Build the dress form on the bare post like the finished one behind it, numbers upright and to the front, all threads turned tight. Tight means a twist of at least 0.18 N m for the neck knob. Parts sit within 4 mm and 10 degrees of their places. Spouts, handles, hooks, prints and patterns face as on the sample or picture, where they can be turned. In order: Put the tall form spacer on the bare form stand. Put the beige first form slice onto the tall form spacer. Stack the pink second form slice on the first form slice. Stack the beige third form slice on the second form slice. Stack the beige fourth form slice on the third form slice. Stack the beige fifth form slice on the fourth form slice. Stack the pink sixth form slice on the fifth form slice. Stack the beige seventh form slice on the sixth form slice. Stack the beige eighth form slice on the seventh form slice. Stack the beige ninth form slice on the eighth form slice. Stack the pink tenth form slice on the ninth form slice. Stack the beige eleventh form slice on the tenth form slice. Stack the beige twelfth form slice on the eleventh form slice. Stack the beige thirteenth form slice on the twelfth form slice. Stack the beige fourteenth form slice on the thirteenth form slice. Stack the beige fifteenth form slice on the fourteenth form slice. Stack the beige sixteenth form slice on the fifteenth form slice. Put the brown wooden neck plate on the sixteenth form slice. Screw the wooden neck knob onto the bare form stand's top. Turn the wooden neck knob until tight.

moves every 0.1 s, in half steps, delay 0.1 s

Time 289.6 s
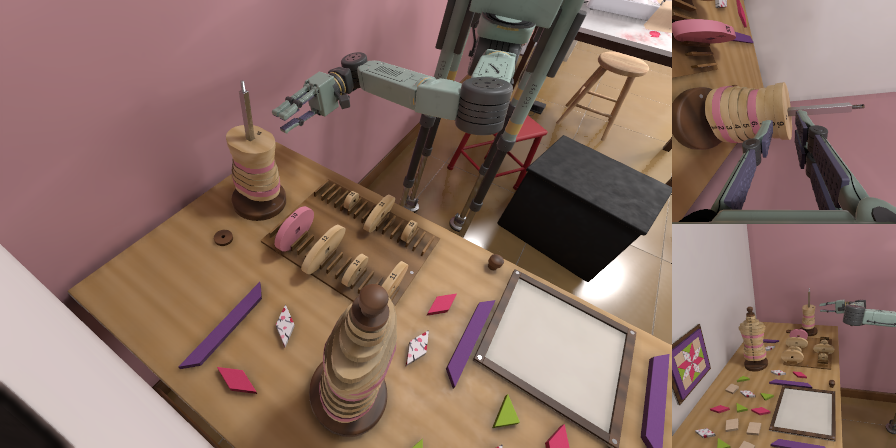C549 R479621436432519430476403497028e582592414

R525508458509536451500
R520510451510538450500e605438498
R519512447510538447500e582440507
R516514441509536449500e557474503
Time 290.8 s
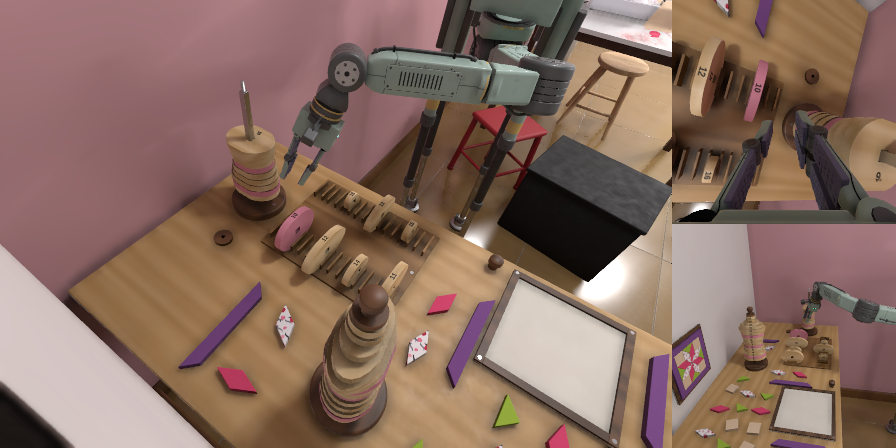C549 R487632400465593489411471534028e598580413

R499530445505530459500
R499528453503524464500
R500526465503518473500
R500520479501512484500
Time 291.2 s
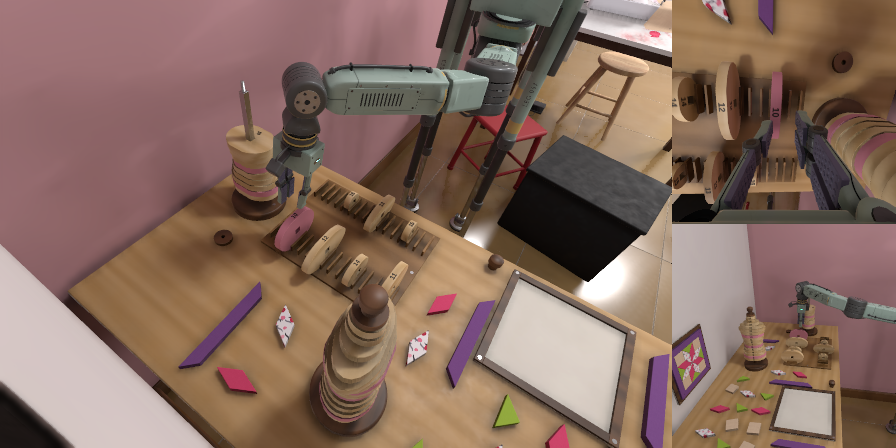C549 R486638389493600500415494553028e576585418

R502518491
R503510497
hold
R499500499
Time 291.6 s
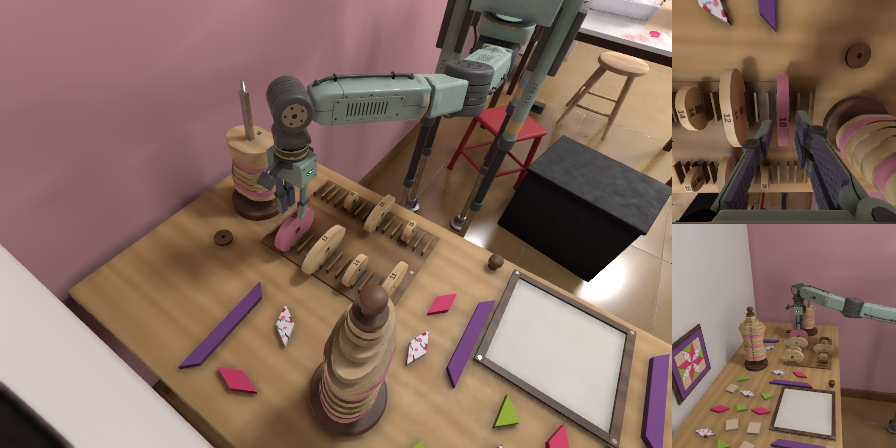C549 R487641386500600501418499558028e570588421

hold
R500500500499500499497
R501508499
R500518497
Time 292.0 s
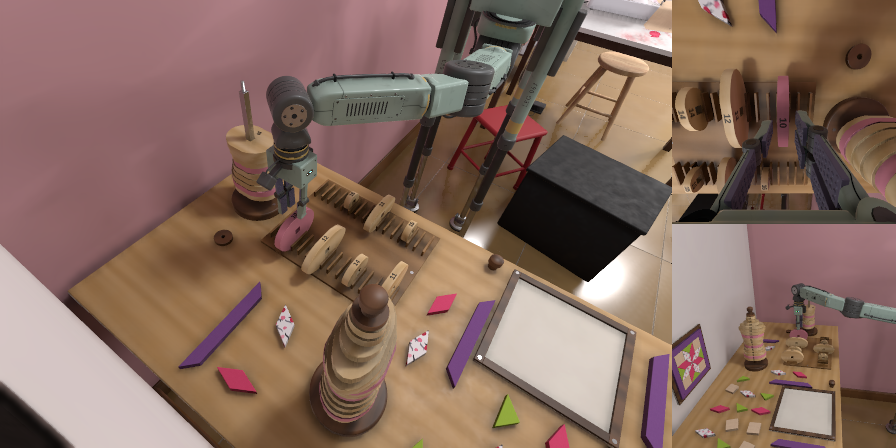C549 R487641386500600500418500557028e570588421

R500530497
R500536500
R500532500
R501522499e503504497
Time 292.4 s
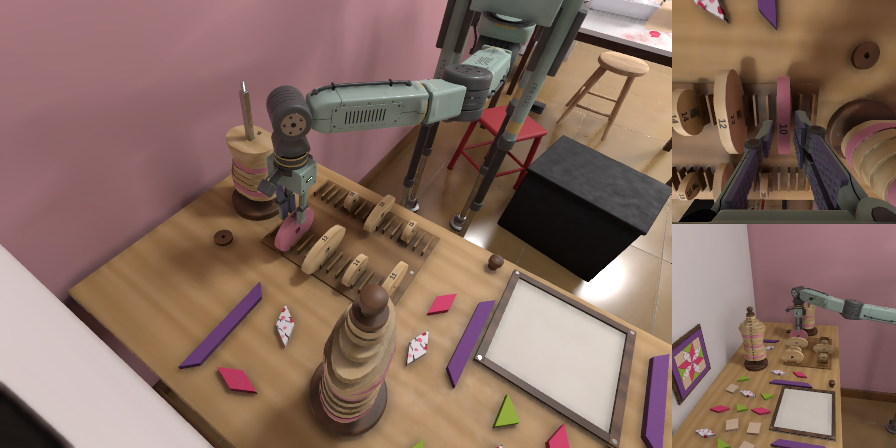C549 R487647386500600500418501558025e570590420

hold
hold
hold
R500500500500500500483
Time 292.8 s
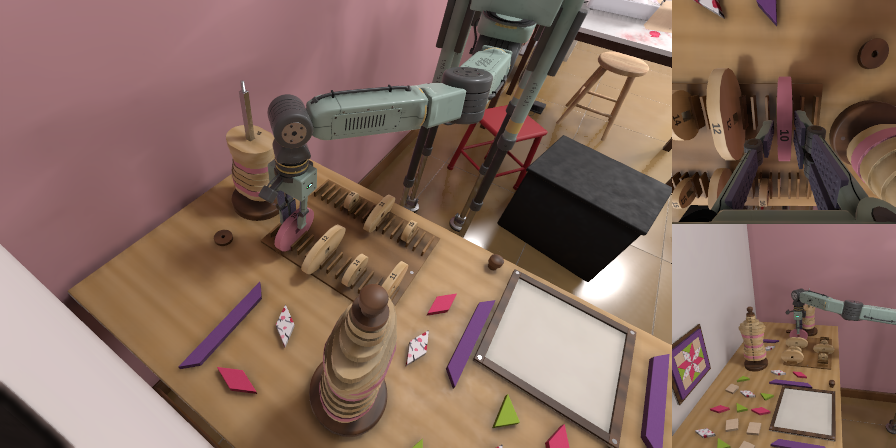C549 R487650386500600500418501557025e570591420

hold
hold
hold
R499502501
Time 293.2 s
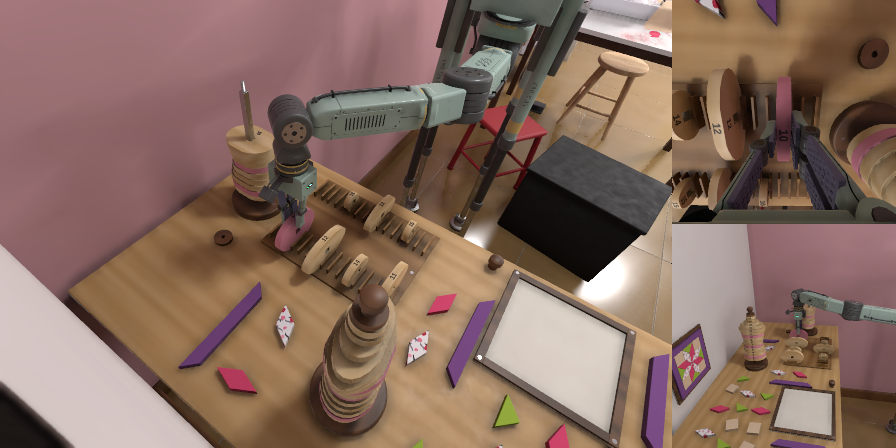C549 R487650386500600500418501557016e570591420

hold
hold
hold
hold
hold
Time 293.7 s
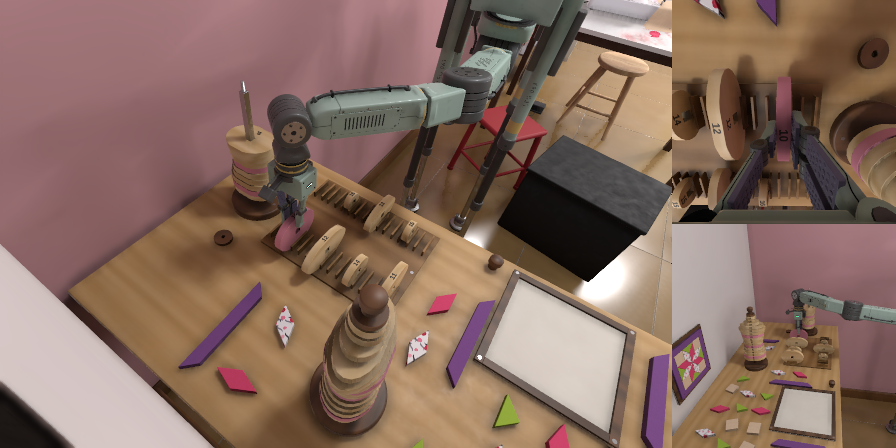C549 R487650386501600499418501557015e570591420

R500492500
R500478500
R500456497
R500438500500498503500
R502426507498490511500e531460493
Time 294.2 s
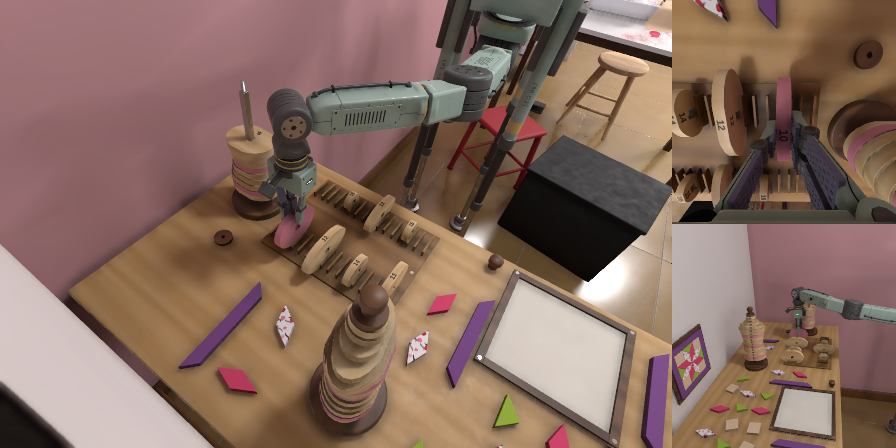C549 R487645386500600500418501558015e570589420

R506422511495482523500e568452478
R509416517495476536500e598450470
R511414524494470543500e615454472
R511410529492466547500e621456480
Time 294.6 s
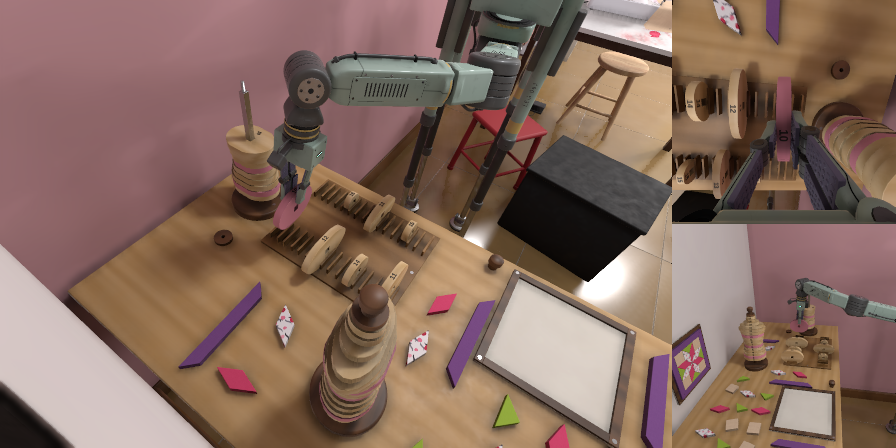C549 R487630388486599496413490548015e582580417

R510406534492464550500e617472485
R509406538494464551500e606488488
R506408541493464553500e590502490
R503408541493464553500e572506495
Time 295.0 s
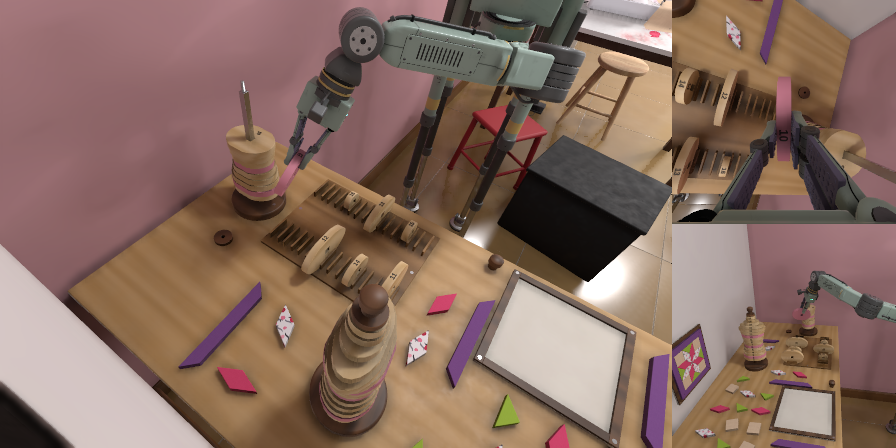C549 R490611394456588483412461528015e605574414

R501410544493462553500e557500500
R495416544492464550500e531506499
R489420547491464551500e511504499
R482428546491462551500
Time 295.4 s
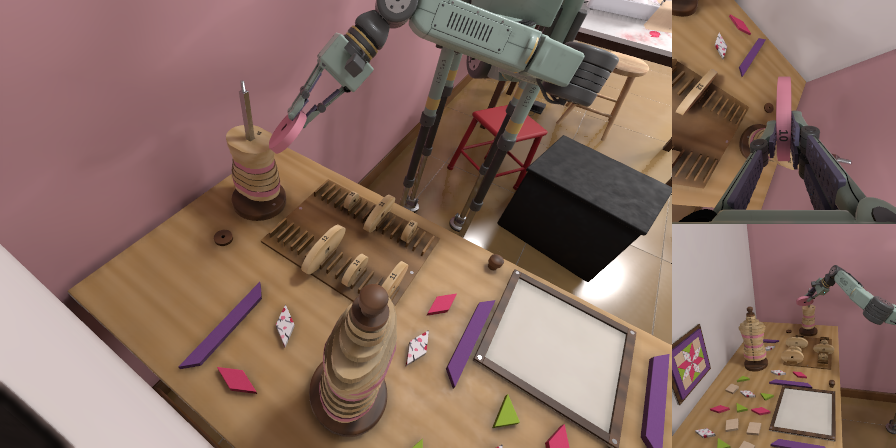C549 R490593403434566463427433510015e617574413

R477438546491462551500
R468454547491464551500e438508497
R460466547491464551500e405530495
R450484546492464550500
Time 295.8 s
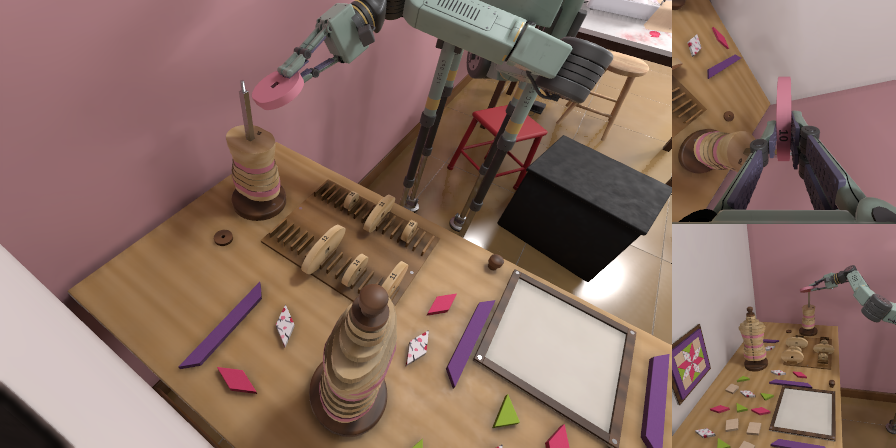C549 R486580413428537441454411499015e611573414

R444500544492468544500
R441516544493472540500
R444526538494476533500
R449534532496482526500
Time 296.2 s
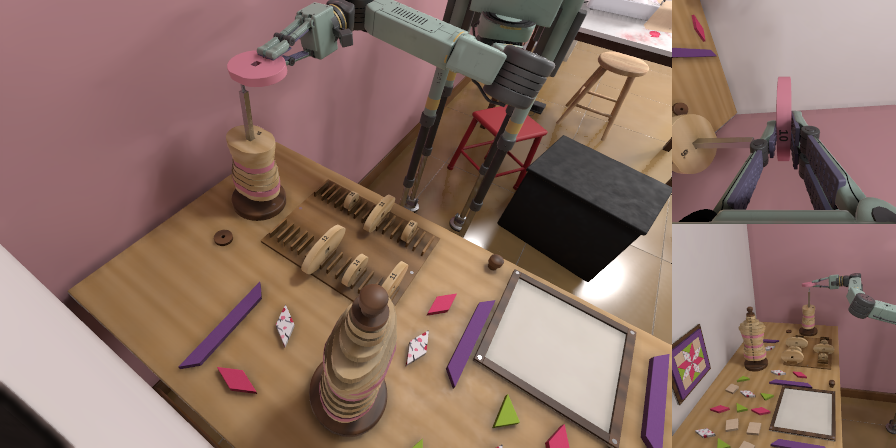C549 R475579422436512424485401497015e588578416

R459532525496488516500
R477526514498494509500e461510516
R493518505
R500508500
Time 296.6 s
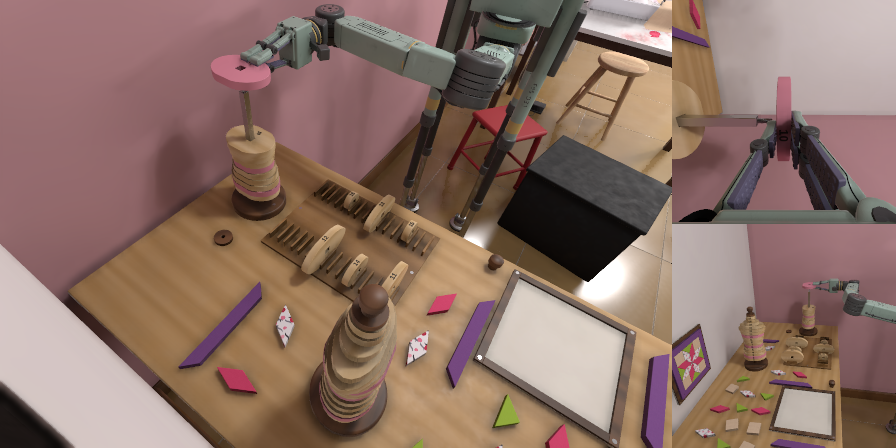C549 R466585427443501418499400499015e572583421

R500504500
hold
hold
hold
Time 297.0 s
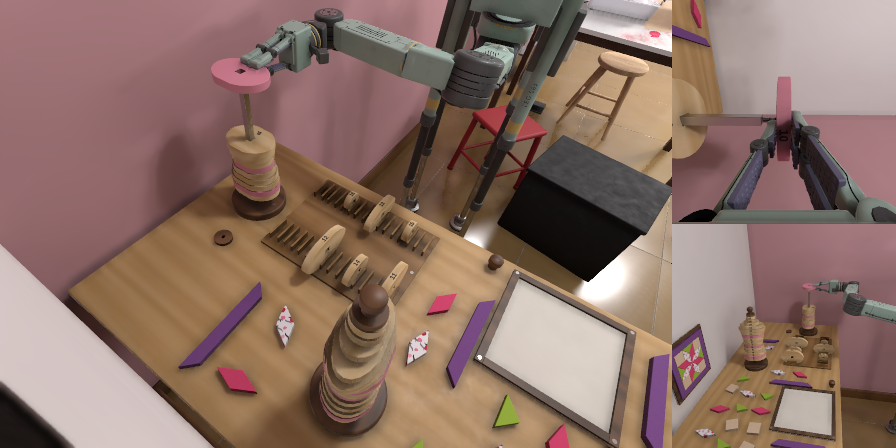C549 R466586427442501418499400499015e572583421

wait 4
R500508500
R500516500
R500522500
R500524500
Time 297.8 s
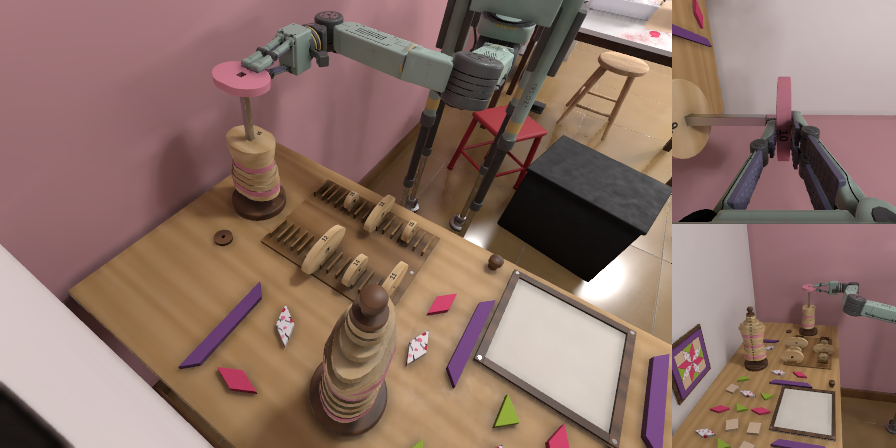C549 R466588427442501418499400499015e572584421

R500526500
R500528500
R500532500
R500538500
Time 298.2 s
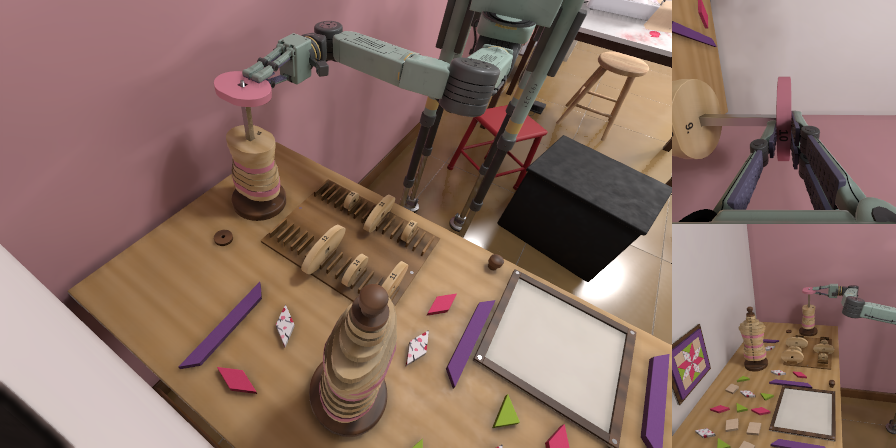C549 R466594427442501418499400499015e571586420

R500554500e492522500
R500570500e493526499
R500574500
R501568499
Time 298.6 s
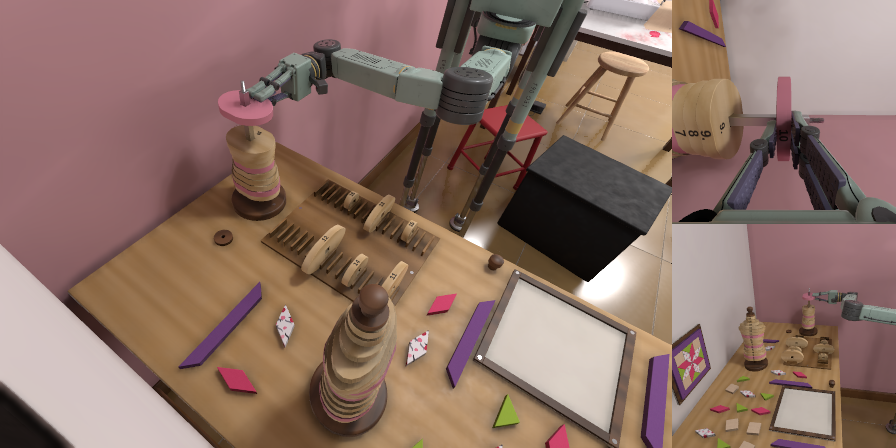C549 R466606427442501418499400499015e570591420

R501552499503498500500
R500538500
R500524500
R500512500
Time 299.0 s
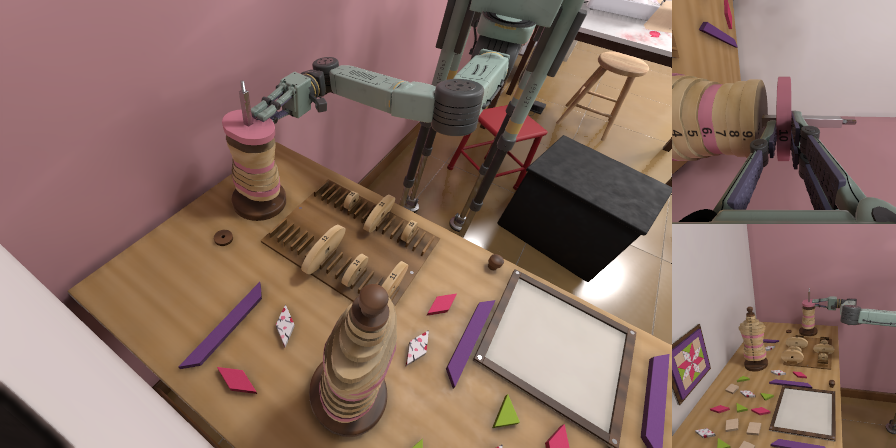C549 R466616427443502418499400498015e569598420

R500504500
hold
hold
R500500500500500500510
R500500500500500500505
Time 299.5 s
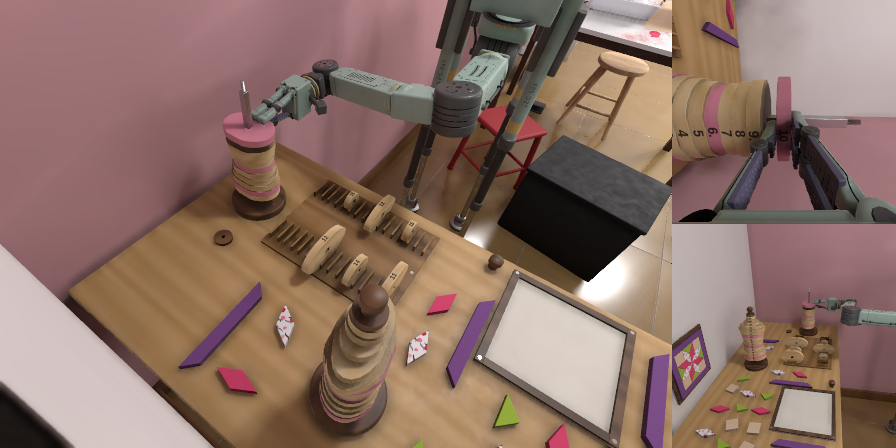C549 R466617427443502418499400498015e569599420

hold
hold
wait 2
R505500507
R511500515
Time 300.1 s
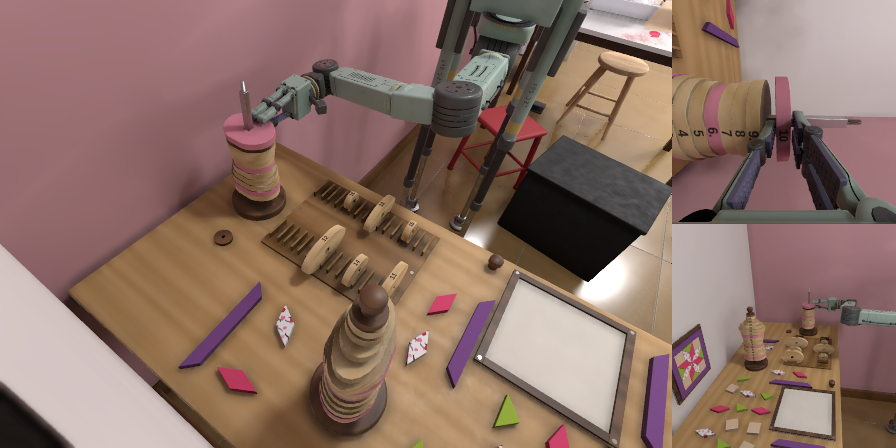C549 R466617427443502418499400498020e569599420

R518500525e499490501
R521498530e494494503
R523498534e496494502
R526498534499502499500e500496500
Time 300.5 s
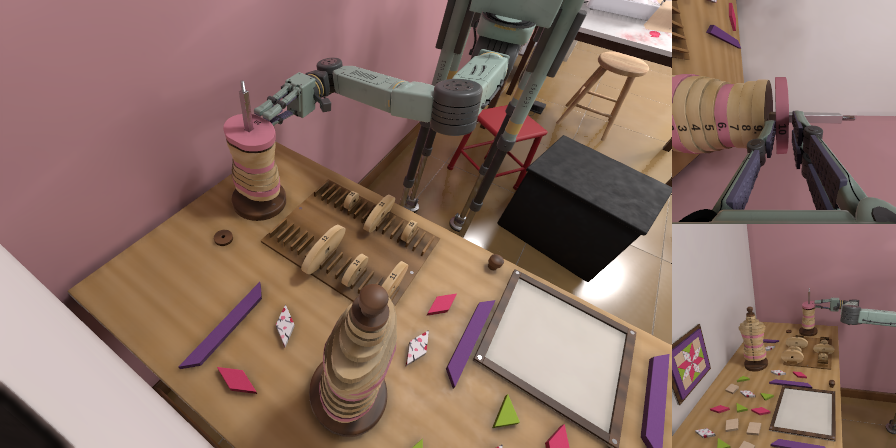C549 R469617432443502418499400498021e568598420

R535504518500506492500
R541504497502512483508
R551508474506520473500
R557514458507526466500
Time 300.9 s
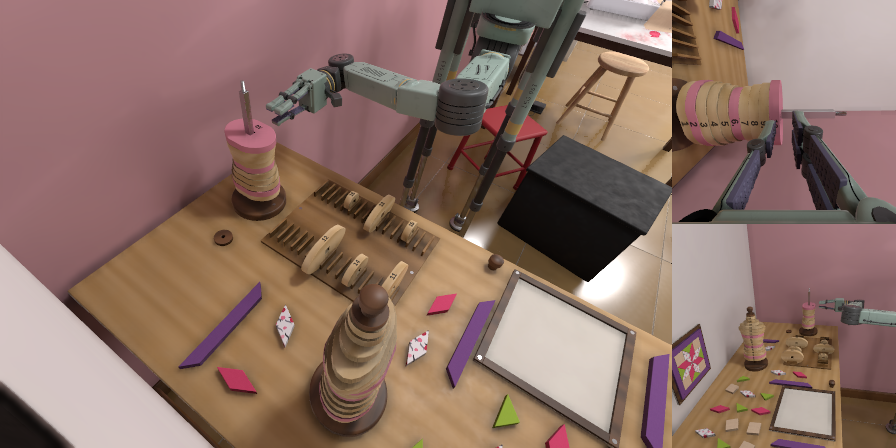C549 R476617436439506421493400498020e572596418

R561516442508530459500e652454460
R565518432508532453500e670444474
R569520422509534451500e675438495
R571526413509536449500
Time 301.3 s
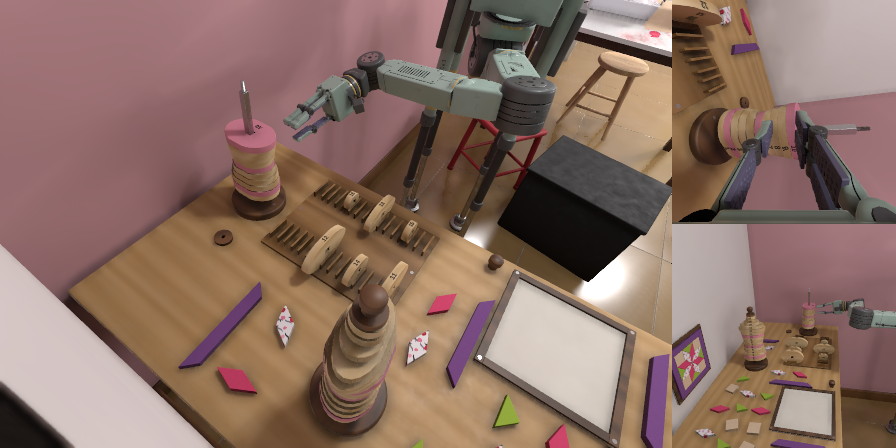C549 R488620425430528434466406497028e601588410

R572524406510538447500e655448525
R569522403510538450500e619448536
R566520403511536453500e580438540
R561518409509534457500e544448532
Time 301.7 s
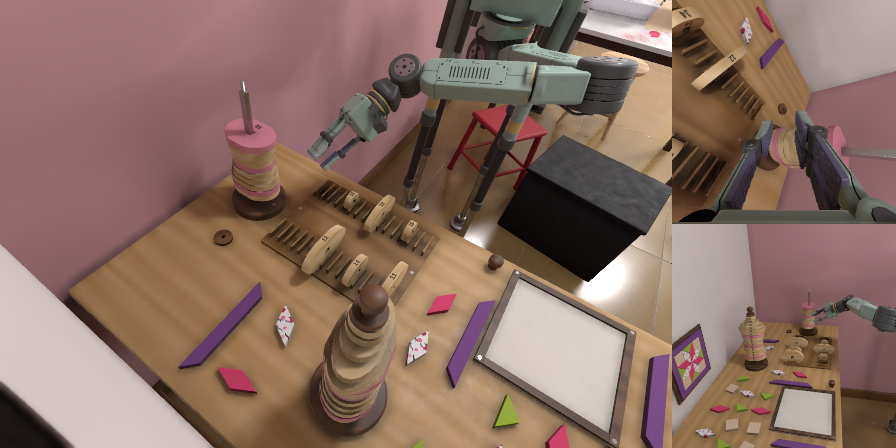C549 R503626406431557456434425505028e632576415

R559516408508532456500e524512503
R559522408509532454500e505564477
R561528407509536451500
R562530402509538449500
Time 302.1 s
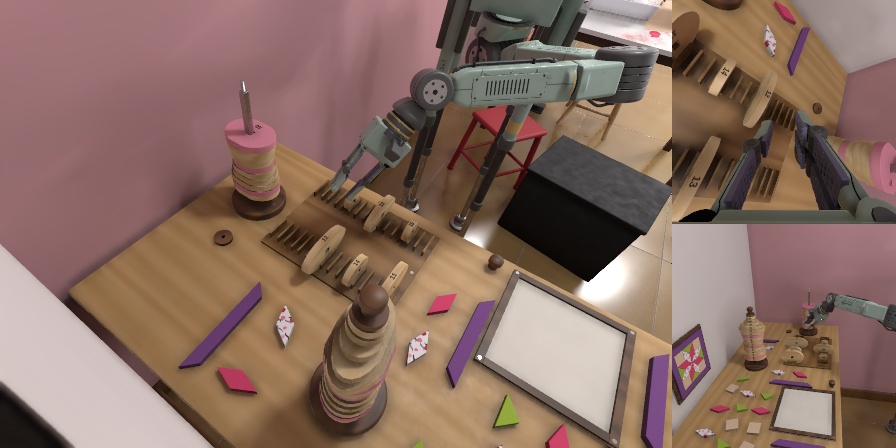C549 R515629387444579474417447518028e639577416

R561528407509538449500
R559528408508536450500
R555528412508534453500e410504486
R550528418507530457500e403502490
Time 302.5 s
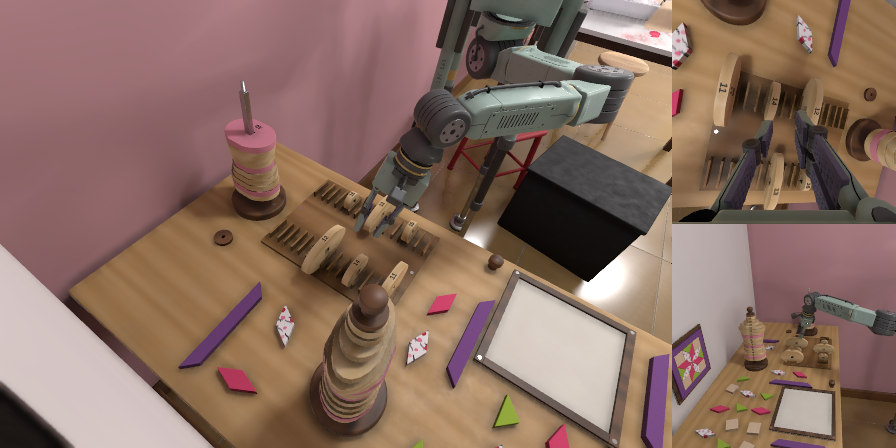C549 R528635367470595491411475538028e627582412

R543526429504528460500
R534526442503522467500
R524522462500516476500
R511520483
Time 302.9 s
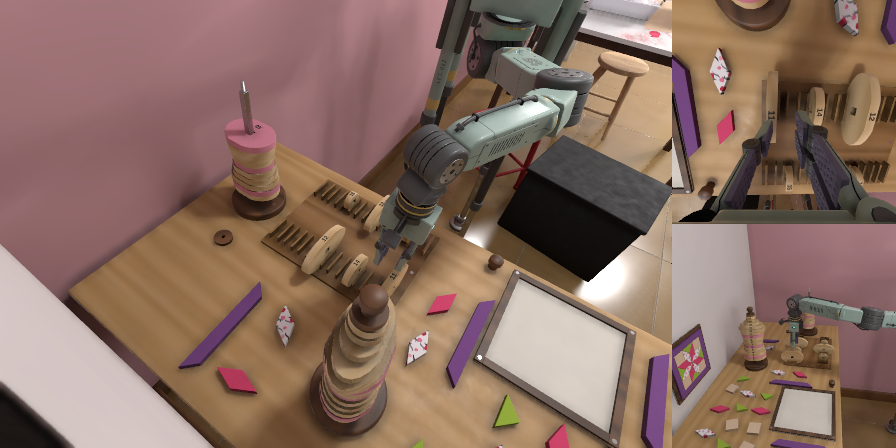C549 R537640352494600500416495554028e610584410

R504514496
R499508499
hold
hold
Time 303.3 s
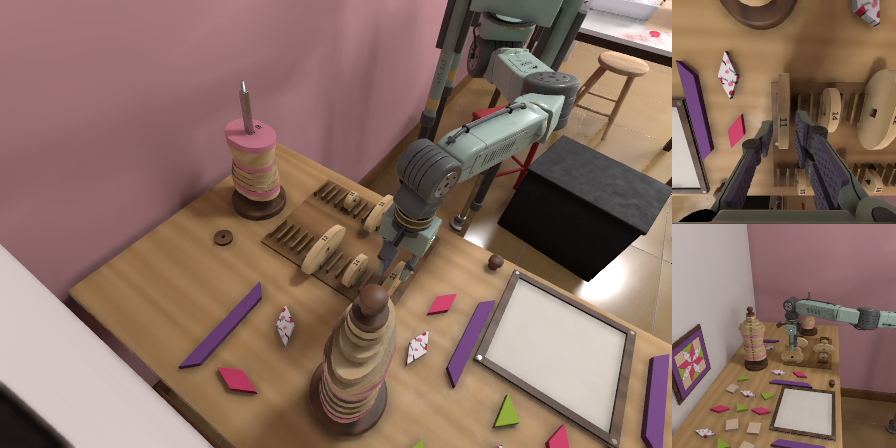C549 R538643350499600500418500557028e606586410

hold
R500508500501500499497
R501518499
R501532499
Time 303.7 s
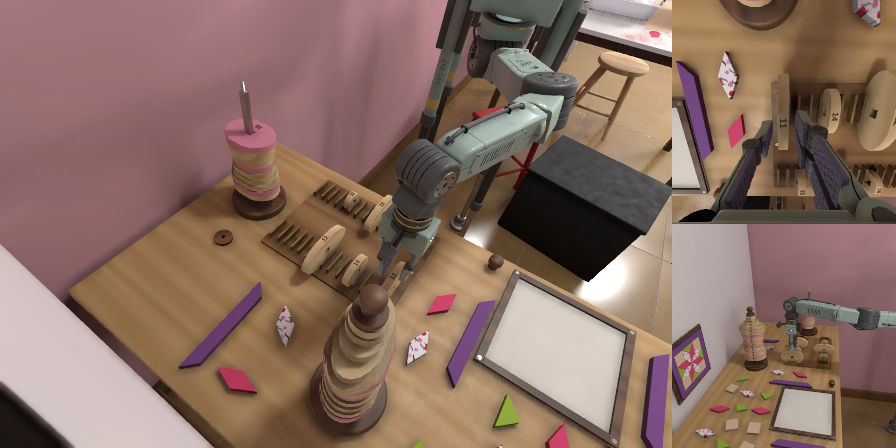C549 R538643350500600500418500557028e606586410

R501538501
R501532501e507508498
R500522500
hold
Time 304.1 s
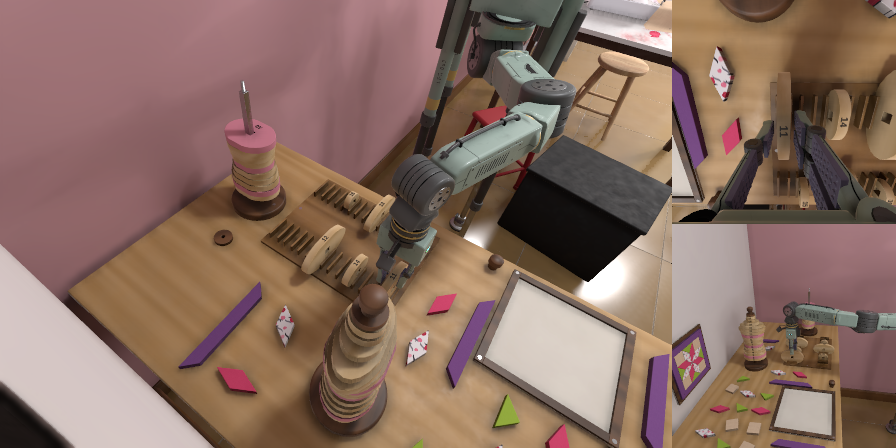C549 R539650350500600500418500557025e606590409

hold
R500500500
R500500500499500501483
hold
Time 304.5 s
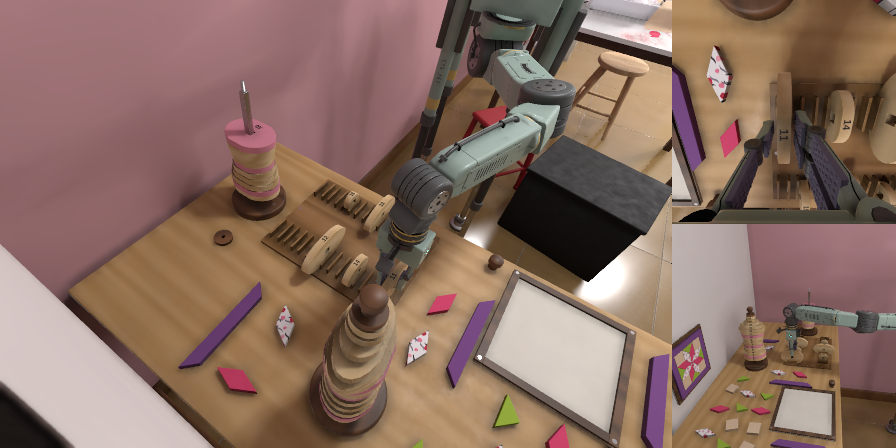C549 R538651350500600500418500557025e606590409

R500502500500500500500
hold
hold
hold
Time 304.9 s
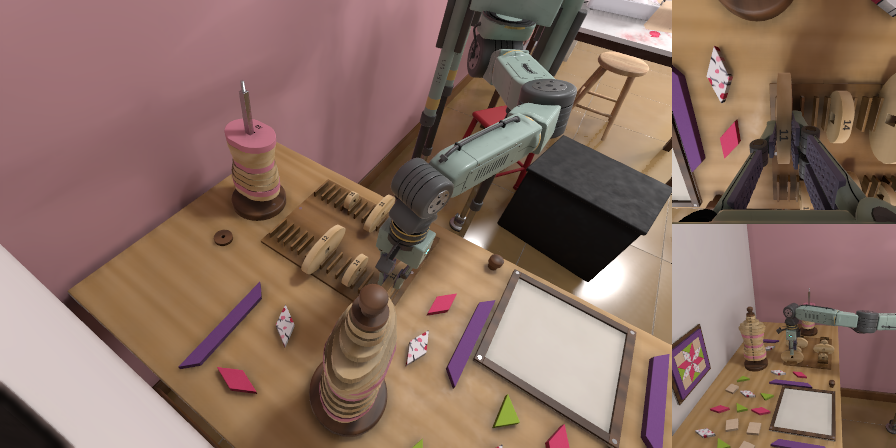C549 R538651350500600500418500557016e607590409

hold
hold
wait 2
R500492500
R500478500
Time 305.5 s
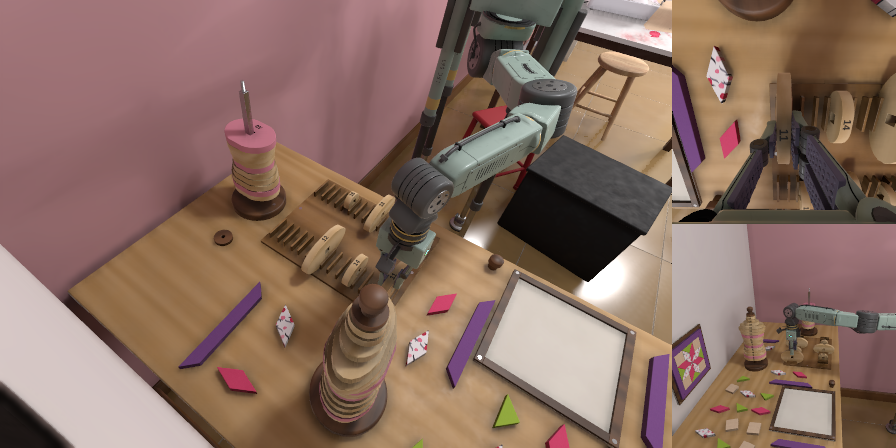C549 R538651350500600500418500557015e607590409

R500456500
R497440503499498501500
R491424513498494509500e519462509
R483418528497486519500e543456509
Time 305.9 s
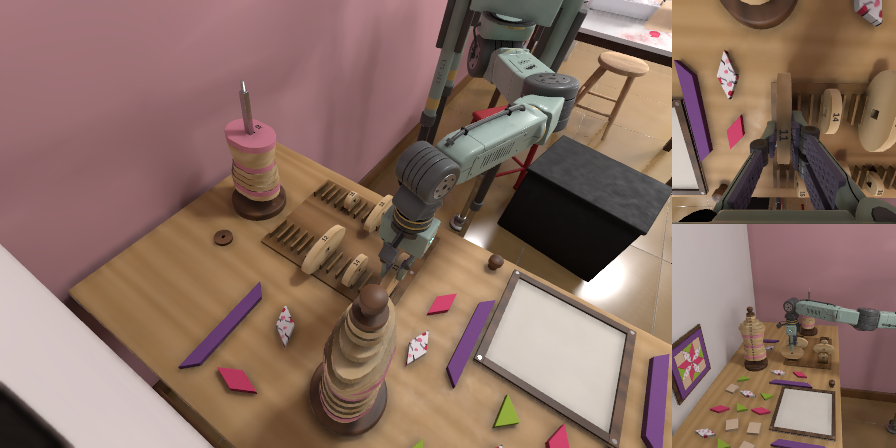C549 R538642350499600499417500556015e607587410

R477412544494478530500e571456511
R467412554495474538500e584460514
R458410564494470546500e591464518
R451408572494466548500e589474521
